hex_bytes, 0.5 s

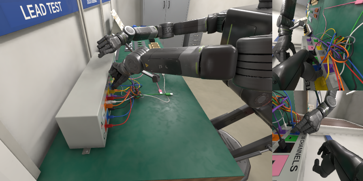R -181 237 624, -83 42 -37, 21 -37 -90, 6, tips 17 32 106, 18 62 108, 6 43 74, -10 40 66, -21 39 59. L -106 335 537, -62 78 0, 4 3 -100, 8, tips 17 -31 124, 16 -62 126, 6 -45 63, -10 -43 56, -22 -42 51. Base. Camera 431, -1 56 83, 100 2 0

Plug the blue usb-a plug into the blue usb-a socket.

7FF8027FA800800800EFB8008008008008008008008008008008008008008008008D07FC7547BC7C0838E0B7F78128007FE7F180080180184D80281784D7FE816841800800800
